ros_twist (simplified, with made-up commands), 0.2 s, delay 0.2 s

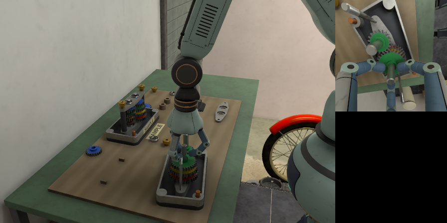R 370 63 875, 2 0 -100, -72 69 -2, 26, tips 0 -22 132, 18 10 132, -18 10 133. Base. Camera 187 712 1353, 30 -84 -45, -94 -33 -1

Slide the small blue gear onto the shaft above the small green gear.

twist: {linear: {x: 0.109, y: -0.019, z: 0.112}, angular: {x: 0.00, y: -0.02, z: -0.07}}
gripper: {position: 0.035}
thumb: {thumb_x: 0.000, thumb_y: 0.000, thumb_z: 0.000}
index: {index_x: 0.000, index_y: 0.000, index_z: 0.000}
middle: {middle_x: 0.000, middle_y: 0.000, middle_z: 0.000}
cmd_vel: {linear: {x: 0.000, y: 0.000}, angular: {z: 0.00}}
